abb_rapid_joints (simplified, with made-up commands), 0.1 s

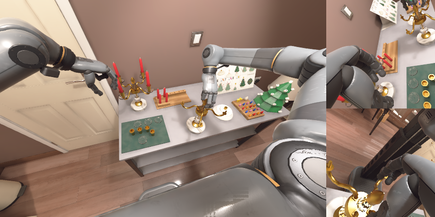R joints 84 82 -100 80 -54 103 29, 454 -357 273, 0 0 -100, -94 35 1, 71, tips 17 3 123, 28 90 125, 6 90 124, -13 40 67. L joints 62 75 -38 125 98 -67 4, 509 102 410, 2 -1 -100, -48 88 -1, 39, tips 17 -19 124, 26 -75 125, 6 -75 125, -13 -40 67. Torso joints 719. Base. Head -16 50. Camera 125 -21 689, 62 -18 -77, -27 -96 0
T_ROB_R: MoveAbsJ [83.6,82.4,-99.6,79.9,-54.3,103.4,28.9], v10, fine, tool0;
T_ROB_R: g_MoveTo 71.1;
T_ROB_R: Set_thumb [16.6,2.6,123.5];
T_ROB_R: Set_index [27.5,90.1,125.0];
T_ROB_R: Set_middle [5.6,90.1,124.3];
T_ROB_R: Set_ring [-13.1,40.2,66.8];
T_ROB_L: MoveAbsJ [61.9,74.7,-38.5,125.1,98.5,-67.5,3.9], v10, fine, tool0;
T_ROB_L: g_MoveTo 39.4;
T_ROB_L: Set_thumb [17.3,-18.8,123.7];
T_ROB_L: Set_index [26.1,-74.6,124.7];
T_ROB_L: Set_middle [5.6,-74.7,124.9];
T_ROB_L: Set_ring [-13.1,-40.3,66.6];
Set_torso [719.1];
Set_base [0.0,0.0,0.0];
Set_head [-15.8,50.0];

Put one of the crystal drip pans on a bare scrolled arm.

T_ROB_R: MoveAbsJ [85.5,83.4,-98.5,80.3,-54.1,106.4,29.5], v150, fine, tool0;
T_ROB_R: Set_thumb [16.7,2.6,123.5];
T_ROB_R: Set_index [27.3,90.4,125.0];
T_ROB_R: Set_middle [5.6,90.3,124.3];
T_ROB_R: Set_ring [-13.3,40.2,66.9];
T_ROB_L: g_MoveTo 39.5;
T_ROB_L: Set_thumb [17.3,-18.9,123.7];
T_ROB_L: Set_index [26.2,-74.7,124.7];
T_ROB_L: Set_middle [5.6,-74.8,124.9];
T_ROB_L: Set_ring [-13.2,-40.5,66.6];
Set_head [-15.9,50.0];
